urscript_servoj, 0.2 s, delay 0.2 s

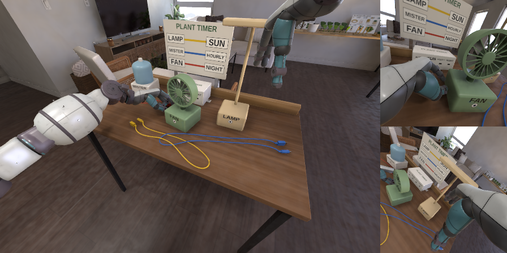R joints 132 53 -66 122 74 -98 64, 672 -172 304, 0 0 -100, 100 0 0, 119, tips 21 -14 152, 30 130 154, 6 130 155. L joints 87 47 -50 86 107 -49 7, 840 149 34, -20 -72 -67, -92 36 -12, 0, tips 25 -59 149, 30 -98 155, 9 -54 93. Torso joints 295. Base. Camera 258 6 452, 75 5 -66, 7 -100 0
servoj([2.2991, 0.9194, -1.1576, 2.1226, 1.2867, -1.7111, 1.1169]) # right
rq_move(0) # right
set_thumb([0.021, -0.014, 0.152]) # right
set_index([0.030, 0.130, 0.154]) # right
set_middle([0.006, 0.130, 0.155]) # right
servoj([1.5257, 0.8236, -0.8677, 1.5085, 1.8654, -0.8522, 0.1230]) # left
rq_move(255) # left
set_thumb([0.025, -0.059, 0.149]) # left
set_index([0.030, -0.098, 0.155]) # left
set_middle([0.009, -0.054, 0.093]) # left
set_torso([0.295])
set_base([0.000, 0.000, 0.0000])

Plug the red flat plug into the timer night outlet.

servoj([2.2988, 0.9222, -1.1565, 2.1240, 1.2877, -1.7100, 1.1162]) # right
servoj([1.5159, 0.8277, -0.8775, 1.5622, 1.8375, -0.8307, 0.1614]) # left
set_thumb([0.025, -0.058, 0.150]) # left
set_base([0.000, 0.000, 0.0008])
